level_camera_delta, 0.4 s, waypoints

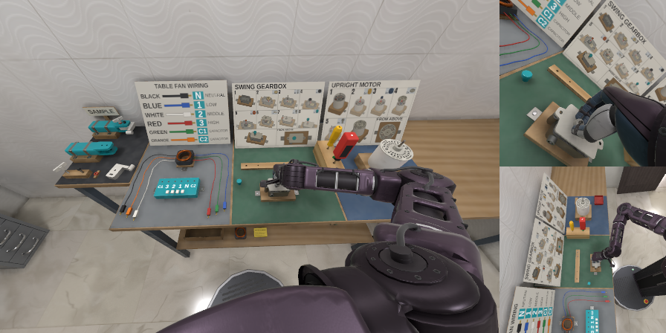R 99 541 346, -2 100 -1, -2 1 100, 9, tips 12 27 105, 17 49 105, 3 49 106, -10 42 102, -23 44 92. Base. Head -17 52. Camera 1449, 0 79 61, 100 0 0

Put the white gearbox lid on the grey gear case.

R500510500500500500491t500507498i501497499m500497499r500501500l499501500 B500500500 E503498
